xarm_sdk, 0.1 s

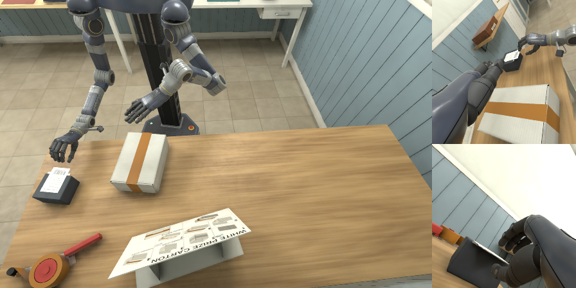R 649 -225 884, 90 2 -43, 43 1 90, 31, tips 15 24 124, 21 70 125, 4 70 125, -12 70 122, -27 72 109. L 470 160 1052, 14 -18 -97, -60 77 -22, 27, tips 55 -104 74, 27 -143 97, 5 -150 106, -18 -145 98, -40 -124 84. Base. Camera 1025 484 1745, -54 -4 -84, -12 99 3
right.set_servo_cartesian([649.3, -225.1, 883.6, 115.7, 0.0, 91.4])
right.set_gripper_position(275)
right.move_thumb(14.9, 23.8, 124.2)
right.move_index(20.8, 69.7, 125.2)
right.move_middle(4.3, 69.8, 125.3)
right.move_ring(-12.1, 70.0, 121.6)
right.move_little(-27.2, 72.3, 109.1)
left.set_servo_cartesian([469.9, 160.5, 1052.4, -167.1, 0.1, -142.1])
left.set_gripper_position(243)
left.move_thumb(55.3, -104.1, 74.1)
left.move_index(26.8, -143.0, 96.8)
left.move_middle(4.6, -149.9, 106.5)
left.move_ring(-17.8, -144.7, 97.7)
left.move_little(-40.4, -124.2, 83.9)
base.move(0.0, 0.0, 0.0)

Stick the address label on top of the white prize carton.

right.set_servo_cartesian([665.7, -224.7, 881.8, 115.8, 0.1, 91.4])
right.set_gripper_position(224)
right.move_thumb(14.9, 26.8, 124.2)
right.move_index(20.8, 66.7, 125.2)
right.move_middle(4.3, 66.8, 125.3)
right.move_ring(-12.1, 66.4, 121.6)
right.move_little(-27.2, 68.7, 109.1)
left.set_servo_cartesian([470.3, 160.3, 1052.3, -167.2, 0.1, -142.1])
left.move_thumb(55.4, -104.1, 74.0)
left.move_index(26.9, -142.5, 97.6)
left.move_middle(4.6, -153.2, 102.2)
left.move_ring(-17.8, -144.3, 97.7)
left.move_little(-40.4, -124.4, 83.9)
